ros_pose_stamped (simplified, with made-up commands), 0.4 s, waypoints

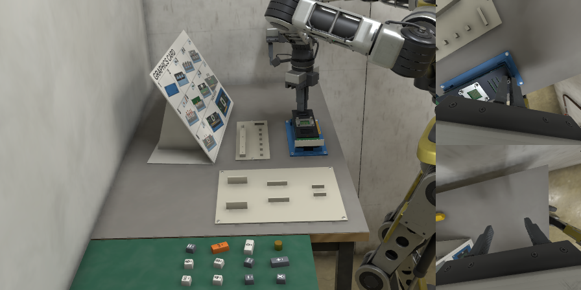R 560 -214 121, 0 0 -100, -88 -48 0, 67. L 397 2 65, 0 0 -100, -19 -98 0, 7. Base. Camera -186 1391 722, 48 -75 -46, -86 -51 -7
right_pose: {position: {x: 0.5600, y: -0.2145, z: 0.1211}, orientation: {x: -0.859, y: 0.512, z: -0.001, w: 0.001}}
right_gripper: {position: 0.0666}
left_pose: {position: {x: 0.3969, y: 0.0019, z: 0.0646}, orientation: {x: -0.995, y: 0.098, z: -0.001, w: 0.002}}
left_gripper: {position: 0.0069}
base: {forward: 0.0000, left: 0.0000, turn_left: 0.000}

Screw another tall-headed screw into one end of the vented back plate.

right_pose: {position: {x: 0.5599, y: -0.2145, z: 0.1212}, orientation: {x: -0.859, y: 0.512, z: 0.000, w: 0.002}}
left_pose: {position: {x: 0.3970, y: 0.0017, z: 0.0645}, orientation: {x: -0.857, y: 0.516, z: -0.001, w: 0.001}}
left_gripper: {position: 0.0000}
base: {forward: -0.0001, left: 0.0000, turn_left: 0.000}
